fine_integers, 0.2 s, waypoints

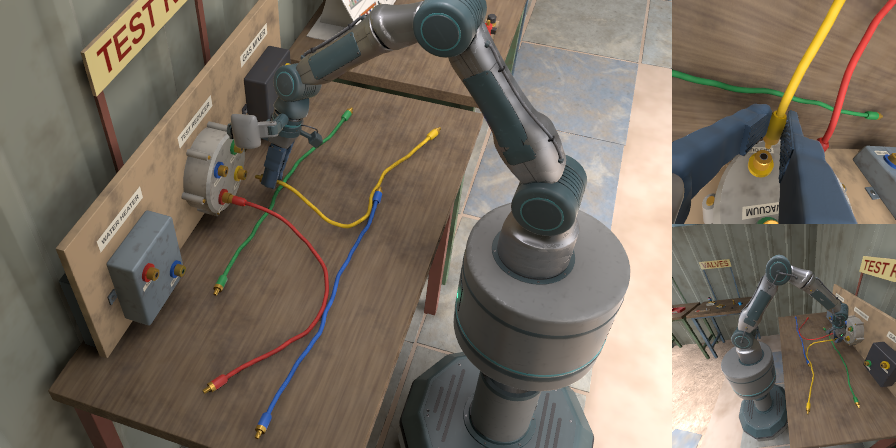R 624 29 94, 20 28 -94, -3 96 28, 16. Base. Camera 59 1132 1259, 24 -64 -73, -94 -34 0
62356,2935,9388,-23,29090,4257,1580,0,0,0

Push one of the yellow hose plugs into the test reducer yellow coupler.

63058,3044,8927,-32,29023,4180,0,8,-5,-1
